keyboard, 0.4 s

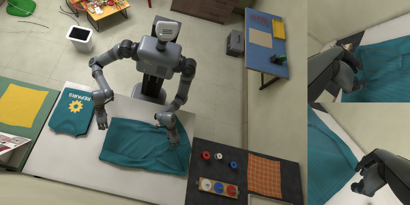R -183 1181 310, 3 98 -18, 17 -18 -97, 30, tips 16 24 124, 26 70 125, 6 70 125, -15 70 121. L 277 1204 208, 5 100 -7, -49 8 87, 26, tips 17 -25 123, 25 -68 125, 6 -68 124, -14 -68 121. Base. Camera 1324, 12 92 38, 99 -13 0

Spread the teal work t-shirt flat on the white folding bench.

R> d40 f9 s51 e5 L> d3 f2 w18 i1 q1 j1 x1
